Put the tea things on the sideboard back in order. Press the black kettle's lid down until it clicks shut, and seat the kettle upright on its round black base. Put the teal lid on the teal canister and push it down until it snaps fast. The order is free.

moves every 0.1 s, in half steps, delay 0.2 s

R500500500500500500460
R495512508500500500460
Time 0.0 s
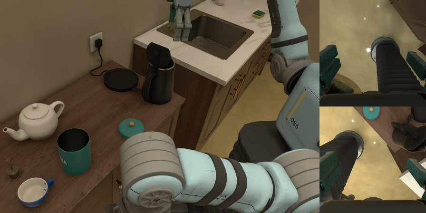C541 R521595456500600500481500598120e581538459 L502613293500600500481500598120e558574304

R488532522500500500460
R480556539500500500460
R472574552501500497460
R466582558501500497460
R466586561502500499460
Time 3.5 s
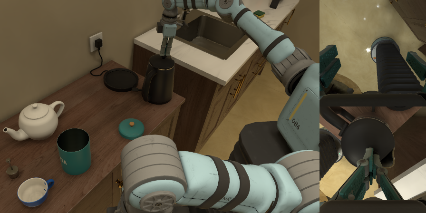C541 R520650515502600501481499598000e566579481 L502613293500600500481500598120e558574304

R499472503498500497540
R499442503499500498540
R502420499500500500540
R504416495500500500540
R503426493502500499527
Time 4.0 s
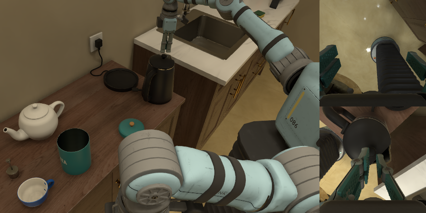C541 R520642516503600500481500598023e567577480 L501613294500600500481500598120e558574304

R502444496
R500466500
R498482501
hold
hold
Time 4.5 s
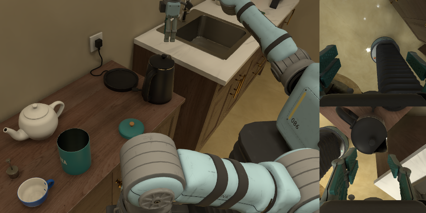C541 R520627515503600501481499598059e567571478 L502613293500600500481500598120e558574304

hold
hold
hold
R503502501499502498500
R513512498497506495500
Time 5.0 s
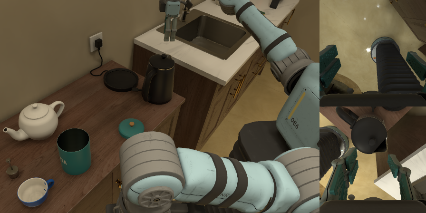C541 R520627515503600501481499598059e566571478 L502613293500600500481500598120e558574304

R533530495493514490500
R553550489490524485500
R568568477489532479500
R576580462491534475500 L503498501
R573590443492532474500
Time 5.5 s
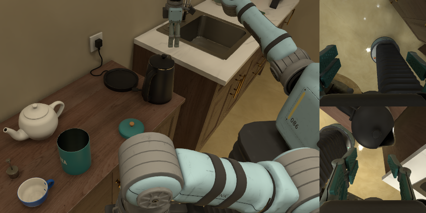C541 R528635514512599495494506600059e569573481 L501613293500600500481500598120e558574304

R560594423496530476500
R540588404501524483500
R514576390506518494500e541584523
R487558382508516509500e530592514
R465538377510516522500e517594503
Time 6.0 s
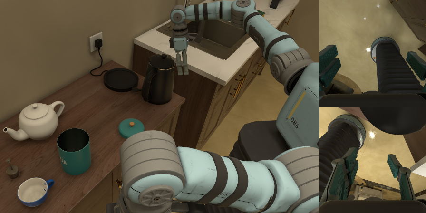C541 R543658495527595488521506598059e583587491 L502613294500600500481500598120e558574304

R449516378506516532500e506588494
R440500382502516539500
R443484398497514540500
R453478416496512534500
R465480439495510525500
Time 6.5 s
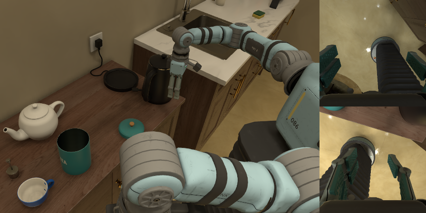C541 R532664465502600494533505594059e587609491 L502613293500600500481500598120e558574304

R479488468494506513500
R492496488
R498500497497500502500
hold
hold
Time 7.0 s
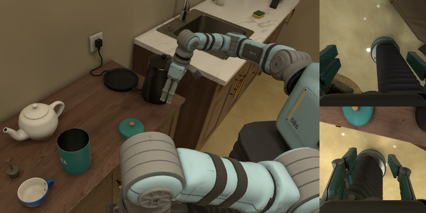C541 R526661454487599492538512592059e584617488 L502613293500600500481500598120e558574304

R494510513506502506500
R485522529516506513500
R479534540522508519500
R476540547525510524500
R475540550529510526500
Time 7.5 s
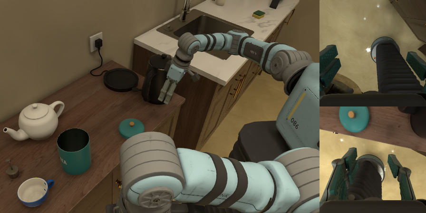C541 R524664458480598499539509591059e586615489 L502613293500600500481500598120e558574304

R476536551530508528500
R480530546531504530500
R484524541531500530500
R486516538529498529500
R489512534529494529500
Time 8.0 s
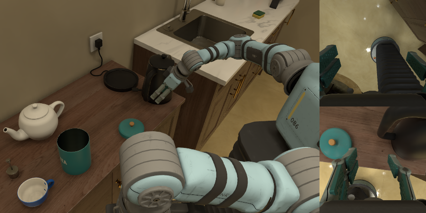C541 R517674472457586527545494589059e593621489 L502613294500600500481500598120e558574304

R495506525529490529500
R498502518529488529500
R502498511527486527500
R505494504526484526500
R506492501524482522500
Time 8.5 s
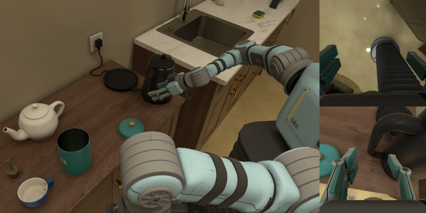C541 R516676478434564541539483590059e602626488 L502613294500600500481500598120e558574304

R506492498523482521500
R505494497517486515500
R505496497511490510500
R503498501506496506500
hold
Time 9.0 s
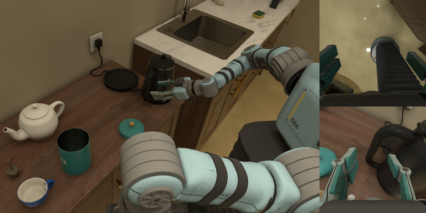C541 R517674478421546540531473591059e609628488 L502613294500600500481500598120e558574304

R500500500
hold
R496500501
R479508511
R459518522
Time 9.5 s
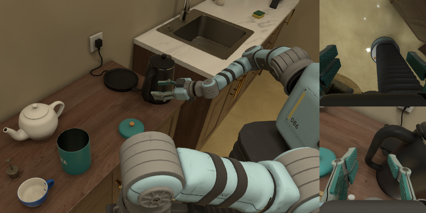C541 R517674478420544540530472591059e610629487 L502613293500600500481500598120e558574304

R450526526
R447528525
R455524520
R468518516
R484510508
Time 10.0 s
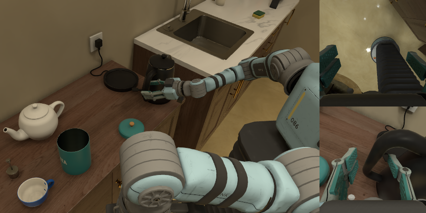C541 R505680484420544540531472591059e607638481 L502613294500600500481500598120e558574304

hold
hold
R502500499500500500460
R500500500500500500460
R500500500500500500460
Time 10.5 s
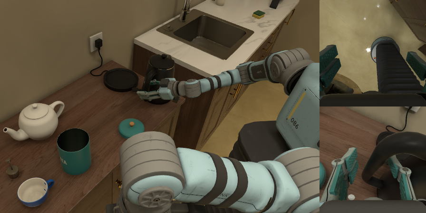C541 R502682485420544540530472591059e605642478 L502613294500600500481500598120e558574304

R500498500500500500460
R501498502500500500464
hold
hold
hold
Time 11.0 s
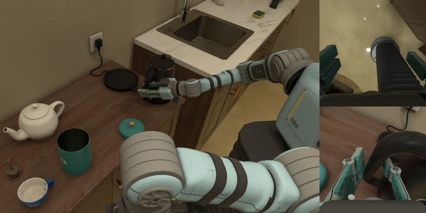C541 R502682485419544539531475592034e605642479 L502613294500600500481500598120e558574304

R501480502
R501458502
R497438502
R492432503512496497500
R478432507515492497500
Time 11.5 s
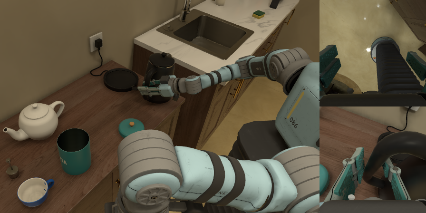C541 R502678486419545538531478592034e604638482 L501613294500600500481500598120e558574304

R459442515515486497500
R442462524512484497500
R433478529512482497500
R430484531513482498500
R432484528513482498500
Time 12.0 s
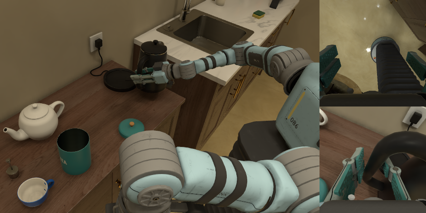C541 R491667490416545529521478595034e597626488 L501613294500600500481500598120e558574304

R431482526512482500500
R432480523512482500500
R434484524513484501500
R439490520513486501500
R463504512514492503500
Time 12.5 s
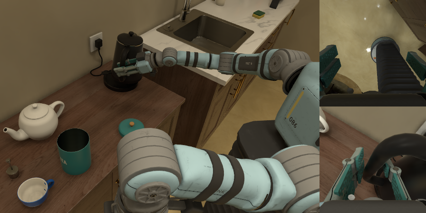C541 R471666499412545514504478598034e584634480 L501613294500600499481501598120e558574304

R486512504
R502508499
R506496498
R504490499
R504488499512500500500
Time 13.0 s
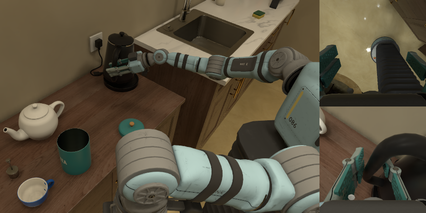C541 R464670501411544510500477597034e572636472 L501613294500600500481500598120e558574304

hold
R502490499
hold
hold
R501502502513500501500
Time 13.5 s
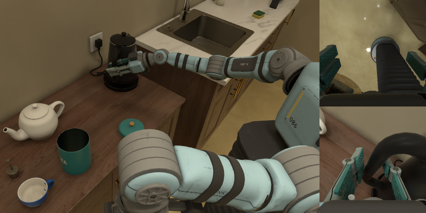C541 R464669501411544510500477597034e571636472 L501613294500600500481500598120e558574304

R499514503516500502500
R499520503
R499518503513500498500
R501518502
R503516501
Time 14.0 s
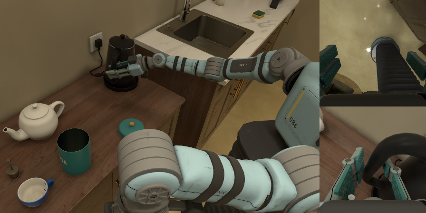C541 R463674502410542511500475597035e568637469 L501613294500600500481500598120e558574304

R504512499
R506510501
R506508501
hold
hold
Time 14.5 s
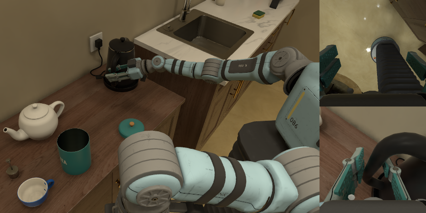C541 R463677501410542512500473596034e566637467 L501613293500600500481500598120e558574304

hold
R503496501500500500500
hold
hold
R503498501
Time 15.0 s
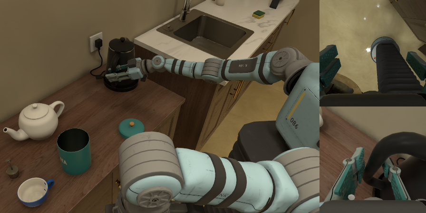C541 R463677501410543510500476597033e566636467 L501613294500600500481500598120e558574304

hold
hold
hold
R503492498500500500500
hold
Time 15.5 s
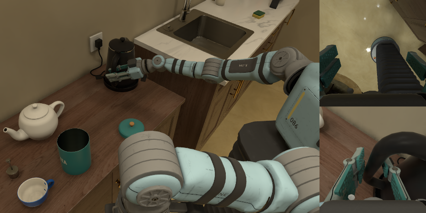C541 R463677501410543510500476597032e566636467 L501613294500600500481500598120e558574304

hold
hold
hold
R505490497500500500500
hold
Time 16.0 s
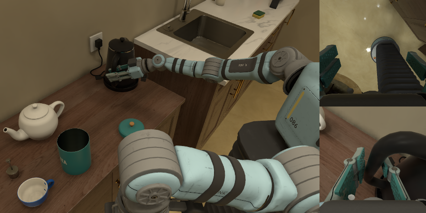C541 R464677501410543508500480598031e567636468 L501613294500600500481500598120e558574304

hold
R502494499
hold
hold
R502498499510500501529
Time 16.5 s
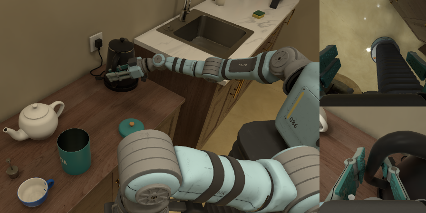C541 R464677500410543507500484599030e567636468 L501613294500600500481500598120e558574304

hold
R503502498
hold
hold
hold
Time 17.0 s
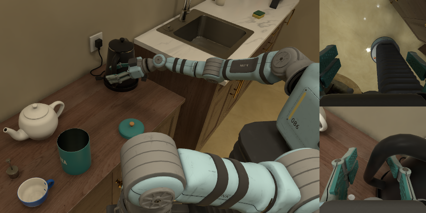C541 R464676500410543508500480598059e567636468 L502613293500600500481500598120e558574304

hold
hold
hold
hold
R522496505
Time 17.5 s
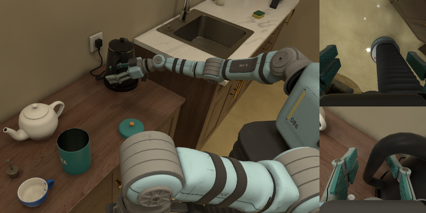C541 R464676500410543509500479598059e567636468 L502613294500600500481500598120e558574304

R547492505
R569478493499498498500
R580466472497494495500 L503498501
R565476431492484488500
R543496398487476480540
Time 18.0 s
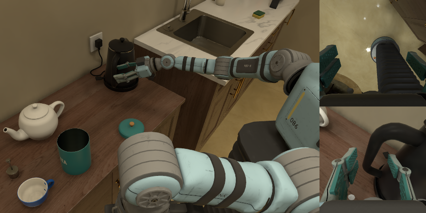C541 R474674500411544509499479598059e580637476 L501613294500600500481500598120e558574304

R529510383485472474540
R521514381487472473540
R521514381487470473540
R522512383485470474528
R523512392486472475500
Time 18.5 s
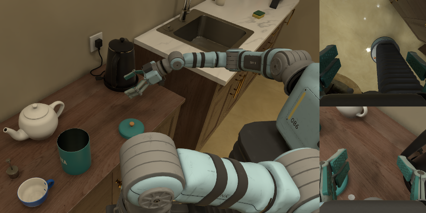C541 R484674475421560487478491597102e590631483 L502613293500600500481500598120e558574304

R522510402487474477500
R517508424490480480500
R509504449493486486500
R505502471
R502500489498496497500
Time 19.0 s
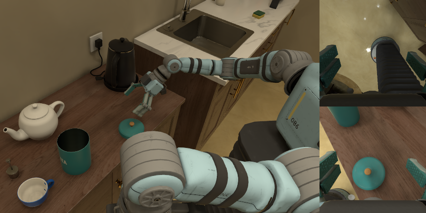C541 R489677451438571467458506591120e585638477 L502613293500600500481500598120e558574304

hold
hold
hold
hold
R500504500 L500504500
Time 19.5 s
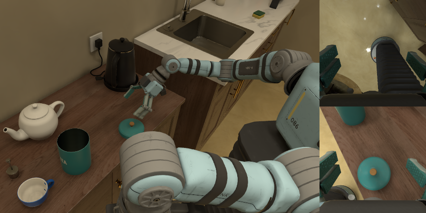C541 R489677449441572464456508590120e583640475 L502613294500600500481500598120e558574304

R500516500e500518500 L500518500e500518500
R500534500e501536502 L500534500e500536500
R500550500e502550499 L502550499e500550500
R500554500e502552499 L502554499e499552498
R500552500e502550499 L500554500e498552501
R500546500e500546500 L503546501e500548500
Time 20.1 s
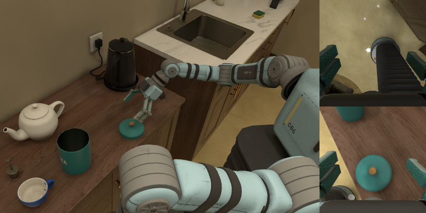C541 R489684449441572464456508590120e583646475 L502620293500600500481500598120e558580304

R500536500e499542503 L503534501e501540502
R502518499e501526504 L503518501e503524501
R502504499
hold
hold
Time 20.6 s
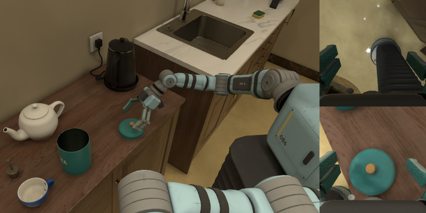C541 R489695449441572464456508590120e583658475 L502631293500600500481500598120e558592304

hold
R500504500
R499518496
R502532492499500503500
R503536493
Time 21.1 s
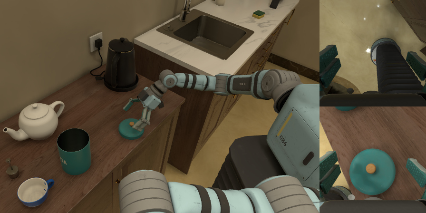C541 R489695449441572464456508590120e583658475 L502631293500600500481500598120e558591304

R502534496500500500500
R502532499
R500528500
R500518500
hold
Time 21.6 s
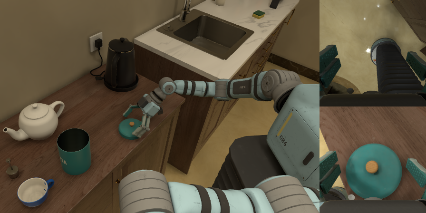C541 R489703447440572464456508589120e584662471 L502631293500600500481500598120e558591304

hold
R500500500500500500460
R500500500500500500460
R500500500500500500460
R500502500500500500460
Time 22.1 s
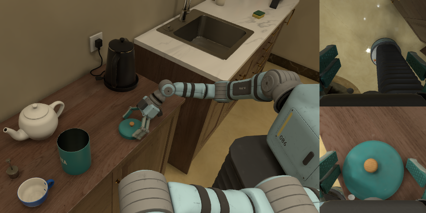C541 R489706447440572464456508589118e584663470 L502631293500600500481500598120e558591304

R500502500500500500490
R500502500500500500490
R500502500500500500490
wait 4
R500478500
R499452498
R487432487500504500500
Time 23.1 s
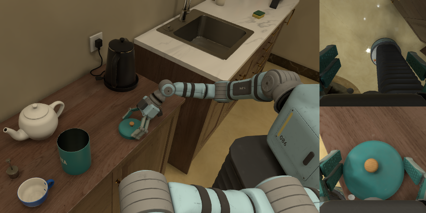C541 R489706447440572464456508589110e584663470 L502631293500600500481500598120e558591304

R474426471500508500500
R457426456500514500500
R445436445500518500500
R438440438501520502500
R438440438499522503500
